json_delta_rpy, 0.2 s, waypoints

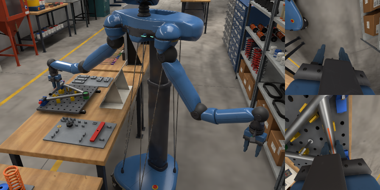R 279 -784 110, 0 0 -100, 54 -84 0, 25. L 38 744 173, 0 1 -100, 0 100 1, 47. Base. Camera 1098 996 1028, -63 -61 -48, -68 73 -2

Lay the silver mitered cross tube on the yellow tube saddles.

{"right": {"position": {"x": -1.3, "y": 1.0, "z": -3.4}, "rotation": {"roll": 0.0, "pitch": 0.0, "yaw": 0.5}, "grip": 0.16}, "left": {"position": {"x": 0.0, "y": 0.2, "z": -0.7}}, "base": {"forward": 0.0, "left": 0.2, "turn_left": 0.0}}
